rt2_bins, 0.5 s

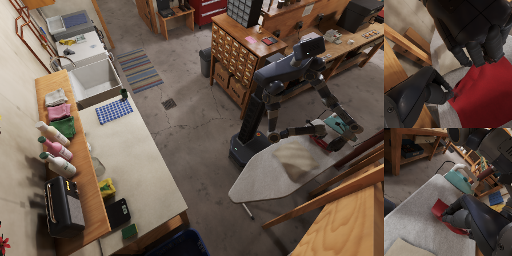R 412 70 127, 0 0 -100, 0 100 0, 0, tips 19 46 125, 23 56 127, 8 51 127, -12 47 122, -28 49 110. L 542 81 102, 0 0 -100, 1 100 0, 0, tips 15 -38 125, 17 -51 126, 7 -45 63, -10 -43 56, -22 -42 51. Base. Camera 575 -1147 1467, -48 28 -83, 54 84 -4

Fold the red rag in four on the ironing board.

0 128 127 121 129 128 129 255 128 128 128 128 128 128 128 128 128 128 128 128 128 128 128 129 125 121 126 128 130 255 128 128 128 128 128 128 128 128 128 128 128 128 128 128 128 128 128 128
